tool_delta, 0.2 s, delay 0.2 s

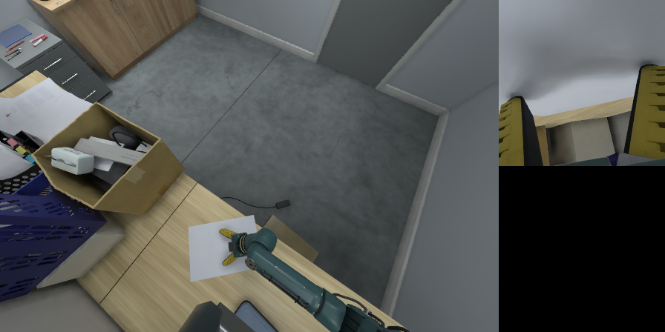R -111 780 -64, -70 70 -12, 17 0 -99, 92. Base. Camera 789, 0 93 36, 100 0 0

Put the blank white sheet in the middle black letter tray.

R521446483496501497499
